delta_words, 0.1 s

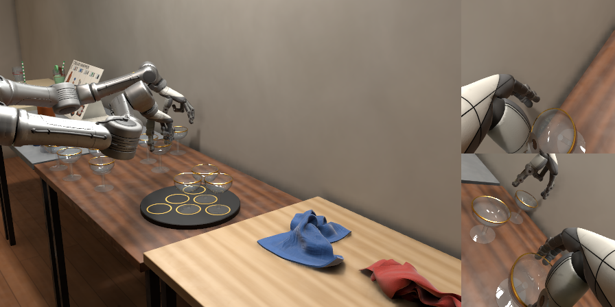R -258 567 1802, 0 100 0, 54 -1 84, 78, tips 11 5 134, 25 99 136, 6 98 135, -11 44 64. L -222 555 2084, 0 100 0, -98 0 -22, 101, tips 9 7 134, 26 -109 135, 7 -109 135, -11 -43 71. Base. Camera 696, 0 32 95, 100 0 0

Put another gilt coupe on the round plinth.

R right 16 up 20 near 44 tipaway 0 close 15t500515500i499494500m500490499r500501498 L near 1 close 1t500500500i500500500m500500500r500500499 B500500500
